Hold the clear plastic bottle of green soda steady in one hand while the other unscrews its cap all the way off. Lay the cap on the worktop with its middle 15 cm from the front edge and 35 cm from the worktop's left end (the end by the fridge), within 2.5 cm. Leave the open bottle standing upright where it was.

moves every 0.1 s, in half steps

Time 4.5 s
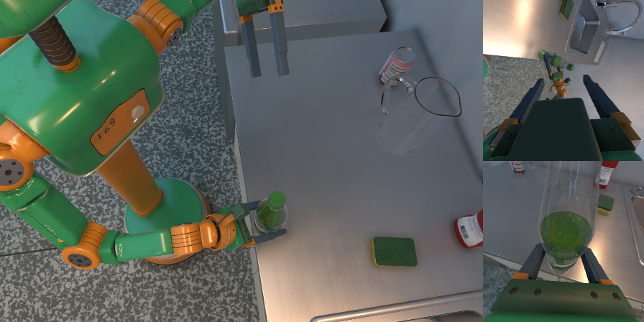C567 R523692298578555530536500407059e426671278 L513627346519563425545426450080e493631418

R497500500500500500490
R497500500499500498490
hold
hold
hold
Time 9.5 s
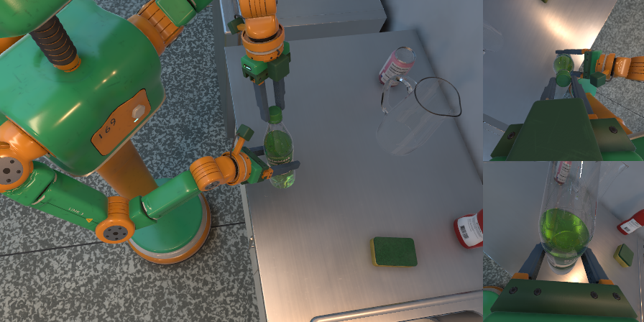C567 R529686333575553539560468427059e439668290 L516650341519595474425497434030e501606405

hold
hold
hold
L497498500495480504500
L497498500490458510500
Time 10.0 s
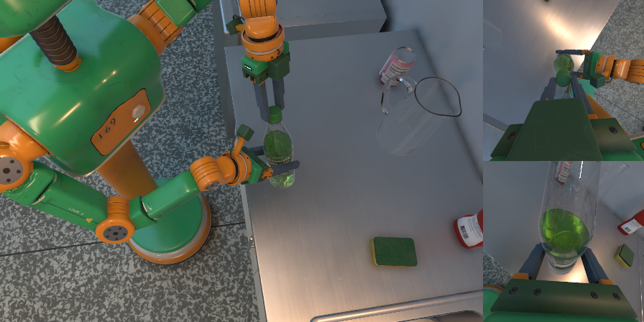C567 R529686333574554540561468428059e439668290 L516650341519595474430494428030e501606405

L497498500487434516500
L497498500484418521500
L497498500481404524500e502502499
L497498500480398526500
L498498501479394528500
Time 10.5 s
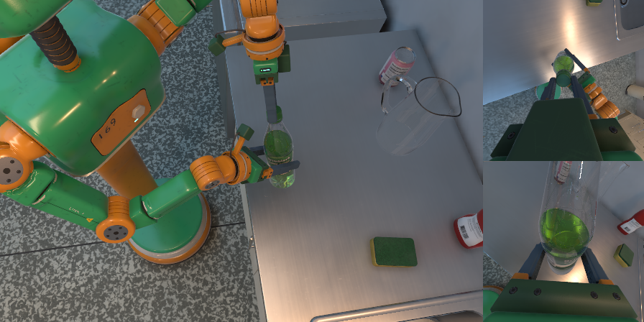C567 R529687334575554539561468427059e439668290 L516650340518595474504472404030e501606405

L498498501480392526500
L497498503480392526500
L497498503480394526500
L497498503480394526500
L497498503480392529500e500496497
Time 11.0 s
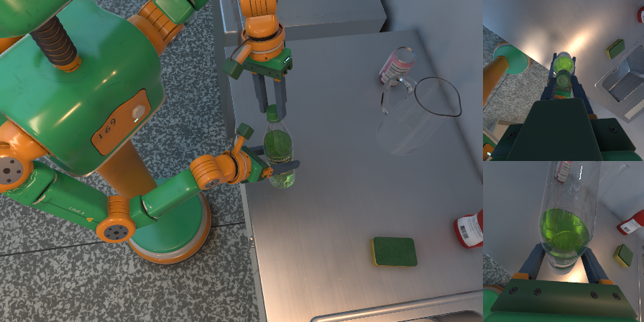C567 R529686334575554538560467427059e439668290 L516650340519594473585471456030e500604406

L495498504480392529500
L495500504480392529500
L494500502481394528500
L494498502481394528500
L494498502480392529500e497494497
